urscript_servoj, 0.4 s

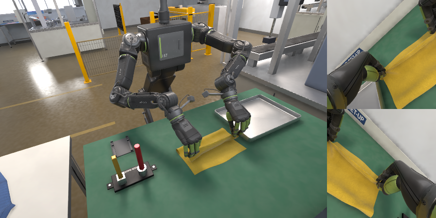R joints 47 30 -40 84 32 -62 24, 642 -192 56, 18 4 -98, 97 17 18, 0, tips 16 35 123, 22 47 125, 4 45 125, -12 47 121, -28 49 109. L joints 79 16 -95 76 37 -56 70, 640 11 58, 18 -3 -98, -97 14 -18, 0, tips 15 -41 125, 19 -52 126, 4 -48 125, -12 -47 122, -28 -49 109. Torso joints 385. Base. Camera 1005 -453 571, -76 31 -57, 42 90 -7
servoj([0.8159, 0.5246, -0.6951, 1.4716, 0.5529, -1.0792, 0.4150]) # right
rq_move(255) # right
set_thumb([0.016, 0.035, 0.123]) # right
set_index([0.022, 0.047, 0.125]) # right
set_middle([0.004, 0.045, 0.125]) # right
set_ring([-0.012, 0.047, 0.121]) # right
set_little([-0.028, 0.049, 0.109]) # right
servoj([1.3850, 0.2842, -1.6507, 1.3279, 0.6404, -0.9789, 1.2290]) # left
rq_move(255) # left
set_thumb([0.015, -0.041, 0.125]) # left
set_index([0.019, -0.052, 0.126]) # left
set_middle([0.004, -0.048, 0.125]) # left
set_ring([-0.012, -0.047, 0.122]) # left
set_little([-0.028, -0.049, 0.109]) # left
set_torso([0.385])
set_base([0.000, 0.000, 0.0000])

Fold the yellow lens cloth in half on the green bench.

servoj([0.7999, 0.4828, -0.7077, 1.3563, 0.5179, -0.9587, 0.3859]) # right
set_thumb([0.017, 0.051, 0.118]) # right
set_index([0.020, 0.037, 0.120]) # right
set_middle([0.005, 0.041, 0.123]) # right
set_ring([-0.013, 0.047, 0.121]) # right
set_little([-0.028, 0.050, 0.109]) # right
servoj([1.3221, 0.2455, -1.6559, 1.2121, 0.5595, -0.8854, 1.2413]) # left
set_thumb([0.018, -0.064, 0.115]) # left
set_index([0.020, -0.037, 0.120]) # left
set_middle([0.004, -0.044, 0.123]) # left
set_ring([-0.012, -0.048, 0.122]) # left
set_little([-0.028, -0.050, 0.109]) # left
set_base([0.000, 0.000, 0.0002])
